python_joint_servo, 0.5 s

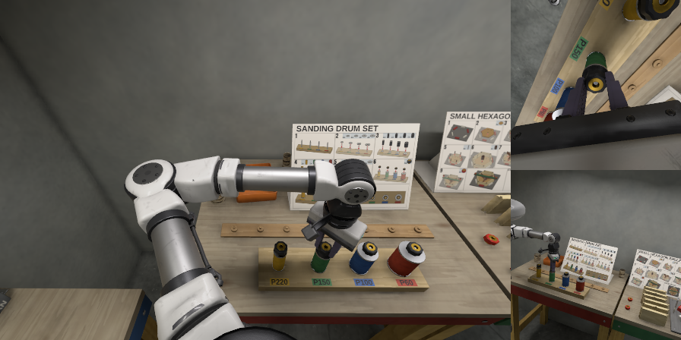R joints -37 91 84 133 84 94 126, 541 -174 130, 0 0 -100, 68 73 0, 29. Torso joints 674. Base. Head 0 41. Camera 254 0 633, 75 0 -66, 0 -100 0
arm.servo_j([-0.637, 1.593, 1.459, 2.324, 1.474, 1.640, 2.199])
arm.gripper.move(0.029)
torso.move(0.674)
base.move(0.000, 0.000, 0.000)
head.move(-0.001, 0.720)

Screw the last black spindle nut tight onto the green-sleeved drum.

arm.servo_j([-0.636, 1.594, 1.456, 2.321, 1.473, 1.643, 2.220])
arm.gripper.move(0.070)
head.move(-0.002, 0.720)
